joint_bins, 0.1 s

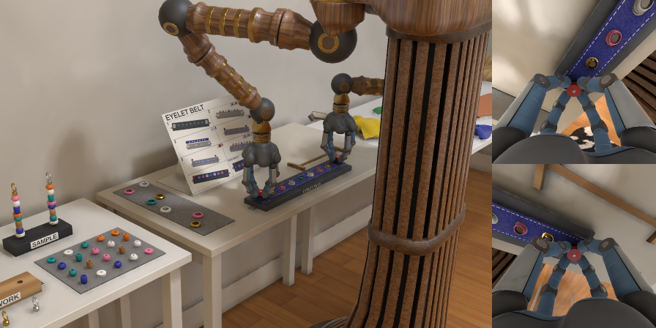R joints 107 53 -130 138 38 -95 160, 338 -322 52, 0 0 -100, -47 -88 0, 24, tips 0 -21 178, 22 0 178, -1 22 179, -22 -1 179. L joints 19 98 -146 131 51 -45 -160, 387 119 52, 0 0 -100, -27 -96 0, 24, tips 0 22 178, 22 1 178, 1 -22 178, -22 0 178. Torso joints 480. Base. Camera -726 1727 942, 55 -75 -38, -81 -59 1

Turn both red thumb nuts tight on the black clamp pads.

126 130 128 128 129 130 130 14 128 123 130 134 128 131 127 134 132 122 127 132 128 128 128 128 128 128 128 14 128 134 130 134 126 131 127 122 130 122 129 131 128 128 128 128
